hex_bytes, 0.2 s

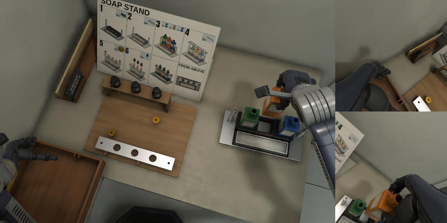R 303 773 333, 0 100 0, 25 0 97, 43, tips 15 17 124, 24 75 125, 6 75 125, -10 42 56, -22 42 51. L -375 875 211, 60 75 30, 75 -39 -53, 96, tips 15 12 123, 21 -106 124, 4 -106 125, -13 -107 122, -28 -104 102. Base. Camera 1072, -1 94 35, 100 1 0

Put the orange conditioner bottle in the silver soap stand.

6BC8369B8800800800B46800800800800800800800800800800800800800800800801804801800800800000800800800800800800800800800800800800800800800800800800
